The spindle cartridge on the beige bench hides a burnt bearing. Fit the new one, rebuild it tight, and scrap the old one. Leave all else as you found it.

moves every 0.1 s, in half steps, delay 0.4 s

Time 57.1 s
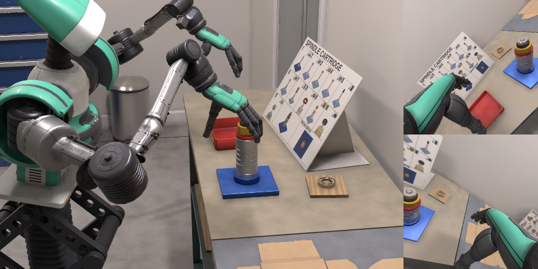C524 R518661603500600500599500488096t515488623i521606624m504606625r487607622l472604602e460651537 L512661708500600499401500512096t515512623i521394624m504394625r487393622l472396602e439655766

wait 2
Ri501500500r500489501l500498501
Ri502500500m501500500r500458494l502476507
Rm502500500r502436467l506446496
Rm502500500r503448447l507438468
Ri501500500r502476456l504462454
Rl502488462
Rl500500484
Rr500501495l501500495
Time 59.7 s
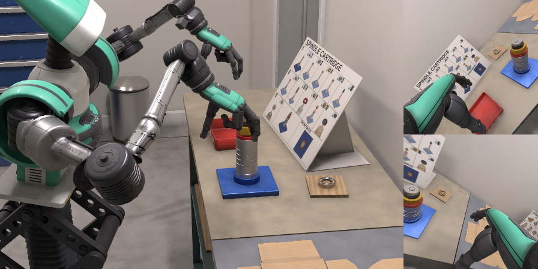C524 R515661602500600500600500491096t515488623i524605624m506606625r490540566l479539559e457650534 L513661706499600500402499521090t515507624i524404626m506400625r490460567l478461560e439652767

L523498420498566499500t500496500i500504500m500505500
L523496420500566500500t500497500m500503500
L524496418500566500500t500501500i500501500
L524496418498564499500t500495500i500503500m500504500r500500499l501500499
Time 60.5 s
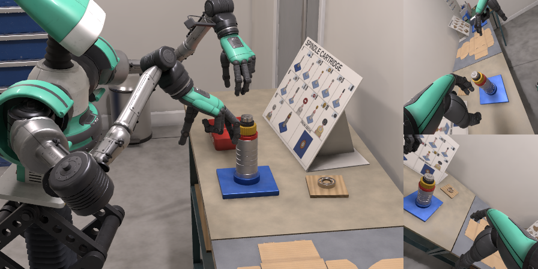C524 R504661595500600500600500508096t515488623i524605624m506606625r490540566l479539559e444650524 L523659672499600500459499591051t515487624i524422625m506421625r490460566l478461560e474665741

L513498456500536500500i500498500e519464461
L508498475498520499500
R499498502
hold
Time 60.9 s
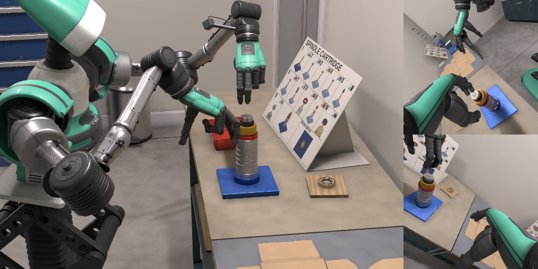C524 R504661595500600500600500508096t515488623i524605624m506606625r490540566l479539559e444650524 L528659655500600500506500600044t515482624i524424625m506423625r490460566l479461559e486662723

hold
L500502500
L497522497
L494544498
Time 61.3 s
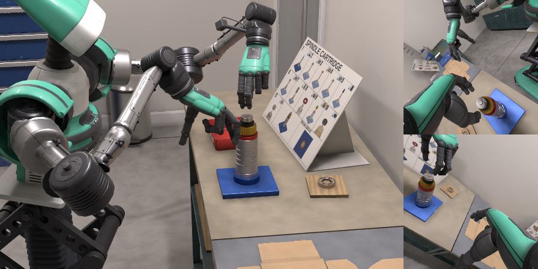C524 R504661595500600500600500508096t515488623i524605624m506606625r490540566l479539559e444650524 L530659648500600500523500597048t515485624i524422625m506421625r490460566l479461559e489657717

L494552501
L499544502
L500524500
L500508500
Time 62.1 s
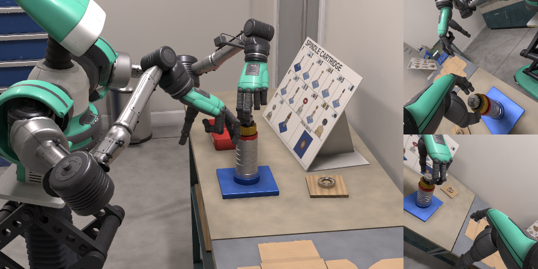C524 R504660595500600500600500508096t515488623i524605624m506606625r490540566l479539559e444650524 L529670648500600500523500597049t515485624i524422625m506421625r490460566l479461559e487664720

Lt500488500i500512500m500512500
Lt500488500i500512500m500512500
Lt500489500i500511500m500511500
Lt500499500i500501500m500501500
Lt501491497i499504498m500504497r500500499l500500499
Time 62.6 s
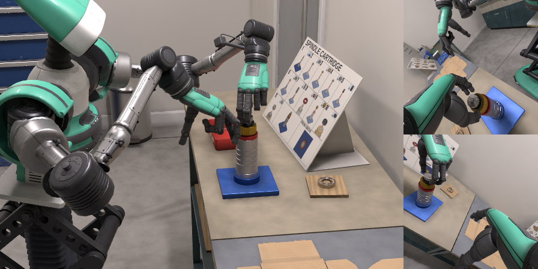C524 R504660595500600500600500508096t515488623i524605624m506606625r490540566l479539559e444650524 L529670648500600500523500597043t515482624i524425625m506424625r490460566l479461559e487664720

Lt502481493i498508496m500508495r500500497l500500497
L500500500500494500500t502475491i498512496m500512494
L500498500501454498500t502477492r500500497
L500498500501410498500t502477492i498513496m500513495r500500497l501499498
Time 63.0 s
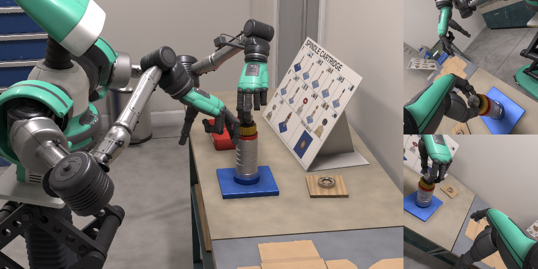C524 R504660595500600500600500508096t515488623i524605624m506606625r490540566l479539559e444650524 L529670648500600500523500597026t515474625i524434626m506433627r490460566l479461559e487664720

L499500502498390499500l501499498
L499500502498388499500r500500497l501499498
L500500500498388499500r500500497l500500498
L500500500500388500500
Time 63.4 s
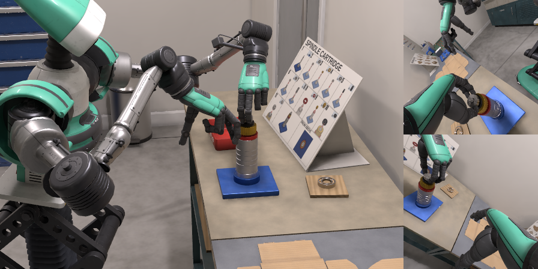C524 R504661595500600500600500508096t515488623i524605624m506606625r490540566l479539559e444650524 L529670648500600501509499600023t515472624i524434625m506433625r490460563l479461556e486665722

L500500500500386500500t503477492r500499498l500500498
L500498500500386500500e528464461
L500498500498388499500e530426460
L502498501500388500500r499499499l500499499e529400456
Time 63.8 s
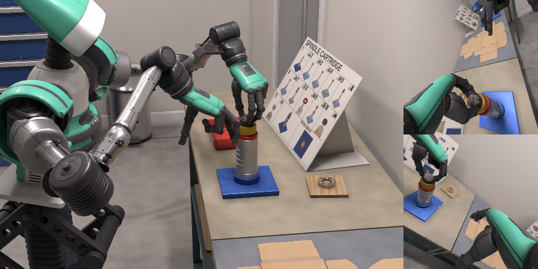C524 R504660595500600500600500508096t515488623i524605624m506606625r490540566l479539559e444650524 L529670648500600500432500574023t515472624i524434625m507433625r490460559l479460554e482666730

L502498501500392500500e518374453
L499498502500398500500e504356449
Re500504500 L500496503500396500500t503476492m499512496r500499499l500499499e490356434
L502496504500392500500e481376417
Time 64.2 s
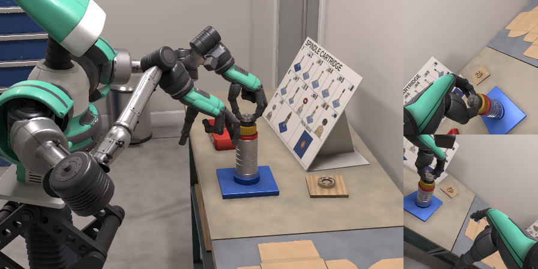C524 R504661595500600500600500508096t515488623i524605624m506606625r490540566l479539559e444650524 L529670648500600499400500498023t515472624i524434625m507433625r491459558l479460552e487657724

L500494503500388500500e476404407
L499494504498386499500e474430406
L500494503498388499500e473452410
L500494503498390499500e474468413
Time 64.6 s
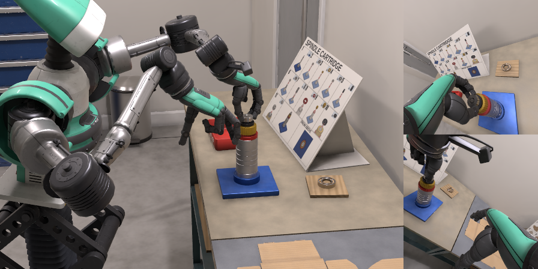C524 R504661595500600500600500508096t515488623i524605624m506606625r490540566l479539559e444650524 L529670648499600500431499428023t515473624i524435625m507434625r490458557l478459551e488628712

L500492503498422499500e483484439
L499492502498466499500e493494474
hold
hold
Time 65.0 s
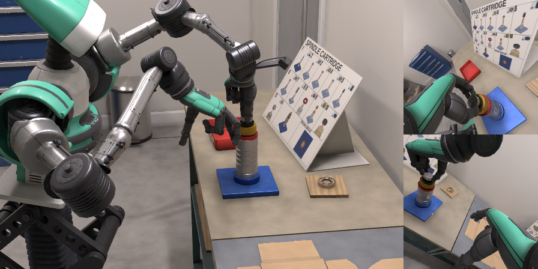C524 R504661594500600500600500508096t515488623i524605624m506606625r490540566l479539559e444650524 L529670648500600500509500400023t515473624i524435625m506435625r490458556l478458551e483612692

L499494502t504477493i498510498m500511496r500499500
Lt502489497i499504499m500505498
Lt500501500i500500499m500500499r500501500
Lt500501500i500499500m500499500r500501500
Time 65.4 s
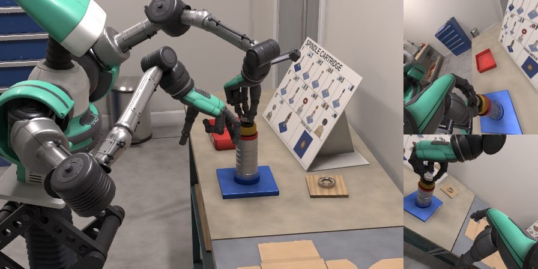C524 R504661595500600500600500508096t515488623i524605624m506606625r490540566l479539559e444650524 L529670648501600500544500410023t514473624i524435625m506434626r490458556l478458551e481610684

Lt500501500i500498500m500498500
Lt500501500i500497500m500498500
Lt500503500i500496500m500496500
Lt501508500i500492500m500493500r500500503l500502504
Lt501506500r500501504l500501503
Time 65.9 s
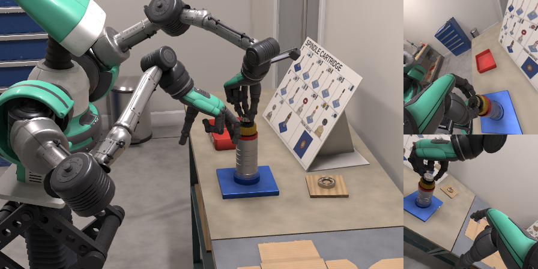C524 R504660595500600500600500508096t515488623i524605624m506606625r490540566l479539559e444650524 L529669648501600500543500410028t514476624i524434625m506433626r490458556l478458551e481610684

Lr500501507l501502506
Lt501500500l500501503
Lt500499500r500501504
L500500500500502500500r500500502l500500502
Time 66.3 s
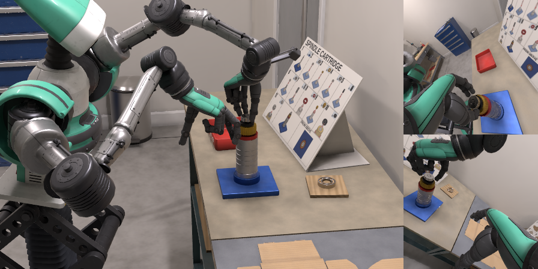C524 R504661595500600500600500508096t515488623i524605624m506606625r490540566l479539559e444650524 L529669648501600500543500410038t514481624i524428625m506427626r490458558l478459552e481610684

L500500500502534501500r500500502
L499500502502578501500r500500502
L497498500500604500500l500500502e476454548
L497498500501610498500
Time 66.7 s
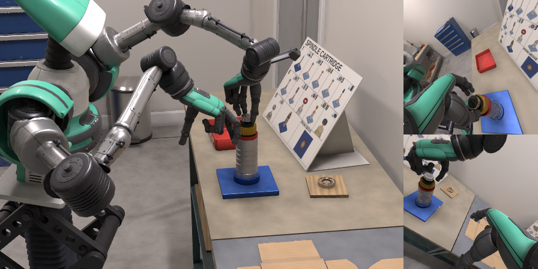C524 R504660595500600500600500508096t515488623i524605624m506606625r490540566l479539559e444650524 L529669648501600500543500410042t515482624i524425625m506425626r490460564l478461556e481610684

L499498502501610498500
L500500500500610500500l501500500e478476586
L500500500500610500500
L499500502501610498500e478500601
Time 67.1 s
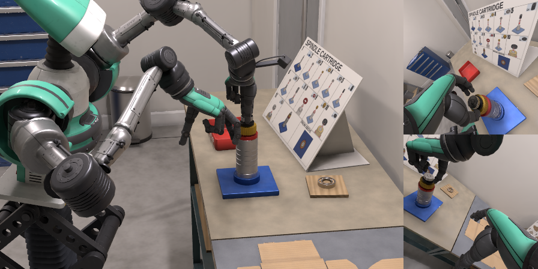C524 R504661595500600500600500508096t515488623i524605624m506606625r490540566l479539559e444650524 L529670648500600500495500400042t515481624i524425625m506425626r490460566l478461558e478604690

L499500502500610500500
L499500502500610500500e484534607
L502500501500608500500
L502500501500606500500
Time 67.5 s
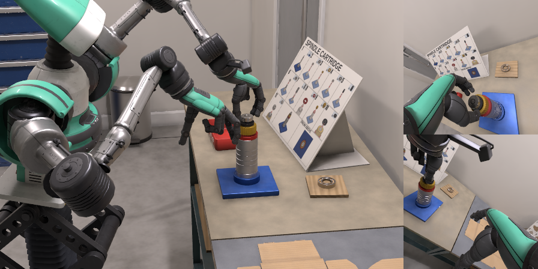C524 R504660595500600500600500508096t515488623i524605624m506606625r490540566l479539559e444650524 L529670648500600500416500445042t515481624i524425625m506425626r490460566l479461559e473599708

L502502501499602502500e496560567
L502502501499596502500
L502500501499594502500e521582534
L503500503499596502500e537598515
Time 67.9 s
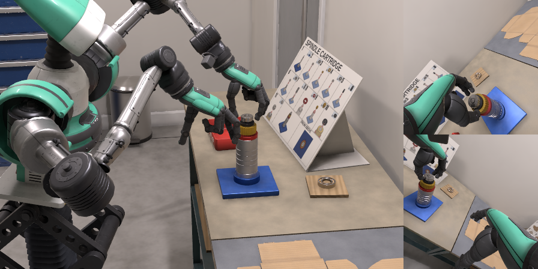C524 R504660595500600500600500508096t515488623i524605624m506606625r490540566l479539559e444650524 L529669648500600501403500525042t515481624i524425625m506425626r490460566l479461559e470605729

L505504504499600502500
L503504503500604503500
L500500500499602504500
L498500499499566504500
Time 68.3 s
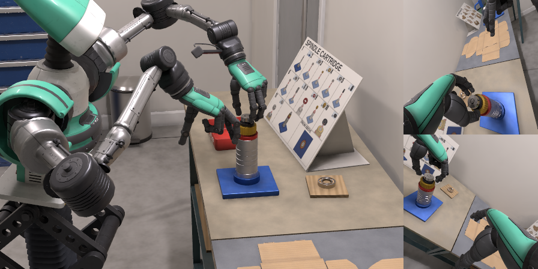C524 R504660595500600500600500508096t515488623i524605624m506606625r490540566l479539559e444650524 L529669648501600501445499584042t515481624i524425625m506425626r490460566l479461559e471620740

hold
hold
hold
L500500500499500502500
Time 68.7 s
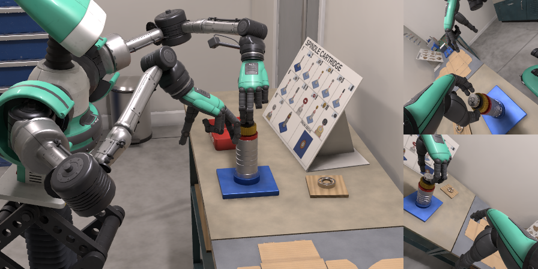C524 R504660595500600500600500508096t515488623i524605624m506606625r490540566l479539559e445650524 L529669648501600500515500599042t515481624i524425625m506425626r490460566l479461559e480633735

hold
Lt500494500i500505500m500507499
Lt500489500i500510500m500512499
Lt500488500i500511500m500513499
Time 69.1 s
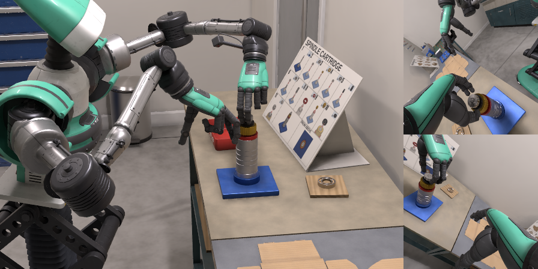C524 R504660595500600500600500508096t515488623i524605624m506606625r490540566l479539559e445650524 L529669648500600500519500598042t515481624i524425625m506425626r490460566l479461559e482634733

Lt500490500i500510500m500505500
L499500502t500497499i499499500m500501499
Lt501489496i499502498m500504497r500500497l500500498
Lt502483494i498505497m500508496
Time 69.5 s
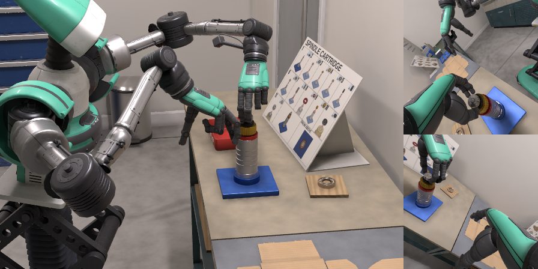C524 R504660595500600500600500508096t515488623i524605624m506606625r490540566l479539559e445650524 L529669648500600500520500598028t515475624i524432625m506432625r490460566l479461559e482634733

Lt501488496i499505498m500507497l500500497
L498498499500474500500t501488497i499507499m500508498r500500497
L500498500502430501500l501499498
L499498502500402500500i499506499r500500497l501499498e459470549
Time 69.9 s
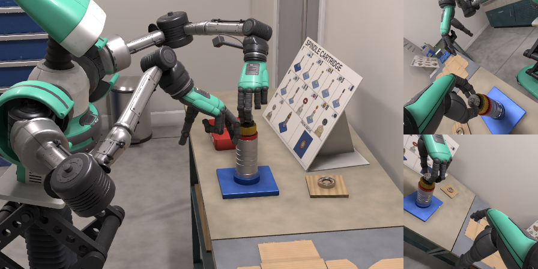C524 R504660595500600500600500508096t515488623i524605624m506606625r490540566l479539559e445650524 L529670648500600500519500598025t515473624i524432625m506432625r490460565l479460558e482634733

L499500502498398499500t501486497r500500497l500499498
L499500502498400499500t502484496i499508498m500509497l500500498
L500500500500402500500t502482495i499509498m499511496r500499497l500500498e481450497
L500500500500402500500l500499498
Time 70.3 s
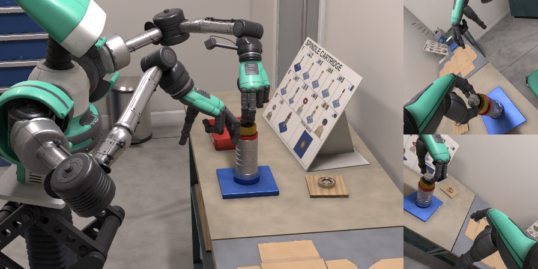C524 R504661595500600500600500508096t515488623i524605624m506606625r490540566l479539559e445650524 L529670648499600501485499599025t515473624i524433625m506433625r491460561l479460555e479633737

L500498500500396500500
L500498500500390500500r499499499l500499499
L502498501501386498500e521444416
L502498501501386498500
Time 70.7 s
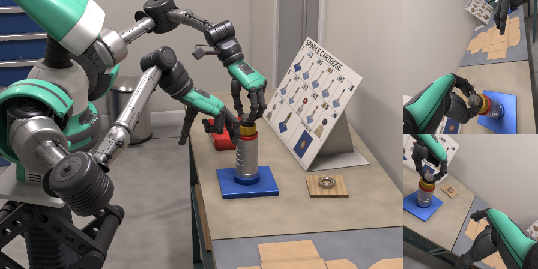C524 R504661595500600500600500508096t515488623i524605624m506606625r490540566l479539559e444650524 L529670648499600500422500563024t515472624i524433625m506433625r491459558l479459553e472624741

L502498501500386500500m500509496r500499499l500500499e523464394
L502498501500386500500
L502498501502386501500e522494396
L502498501500386503500t502480494m501507498r500499499e511492397
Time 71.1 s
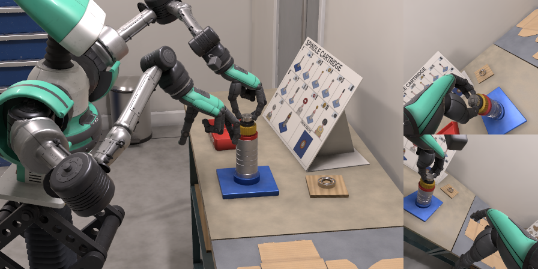C524 R504660595500600500600500508096t515488623i524605624m506606625r490540566l479539559e444650524 L529669648500600500401500486024t515473624i524433625m505435625r490458557l478458552e475613729

L502496501499388502500e507500407
L500496503500388500500
L500498503499386502500e506520427
L500496503499392502500e488500427
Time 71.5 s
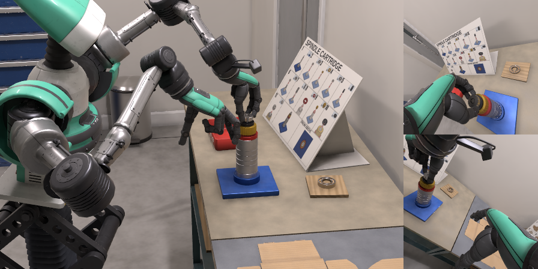C524 R504660595500600500600500508096t515488623i524605624m506606625r490540566l479539559e444650524 L529670648500600500446500416024t515473624i524434625m505435625r490458556l478458551e480608707

L502494501498430499500e487494450
L502494501498474499500
Lm499509496
hold
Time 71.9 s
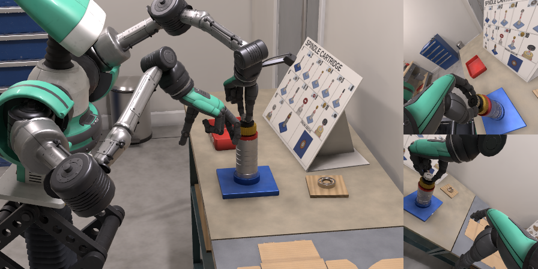C524 R504661595500600500600500508096t515488623i524605624m506606625r490540566l479539559e444650524 L529670648500600500527500404024t514473624i524435625m506435625r490457556l478458551e482610689

L499496502t504484496i499505498m500507497
L499496502497500500500t502494499i500502499m501503499
Lt500501500i500499500m501499500
Li500499500m500498500
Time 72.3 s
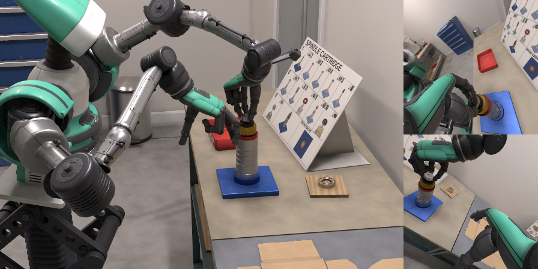C524 R504660595500600500600500508096t515488623i524605624m506606625r490540566l479539559e444650524 L529670648501600501546501411024t513473624i524435625m506434625r490457556l478458551e481610683

Lt500501499i500498500m500498500
Lt500501499i500497500m500497500
Lt500504500i500495500m500495500r500501501l500500501
Lt501507500i500493500m500493500r500502504l500502504
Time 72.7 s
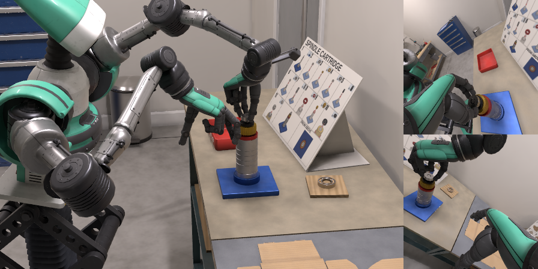C524 R504660595500600500600500508096t515488623i524605624m506606625r490540566l479539559e444650524 L529669648501600501546500411027t513475625i524434625m506433625r490457556l478458551e481610683

Lt502505500r500503505l500501503
Lr500501506l501502505
L500500500500504500500t501500500l501500503
L499500502500542500500r500500502l500500503
